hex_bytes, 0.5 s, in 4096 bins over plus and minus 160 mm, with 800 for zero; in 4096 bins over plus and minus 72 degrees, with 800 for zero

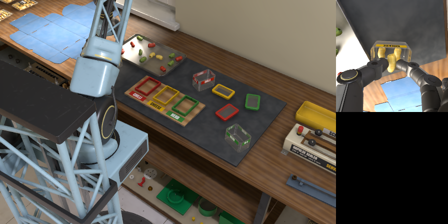R -267 1025 1430, -2 100 -2, -87 -2 -50, 14, tips 0 -19 176, 30 117 164, 0 18 178, -30 117 163. Base. Camera 1119, 0 70 71, 100 0 0

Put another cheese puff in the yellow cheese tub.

800800800800800800E0C8007C780A80080080080082C804800800800800800800
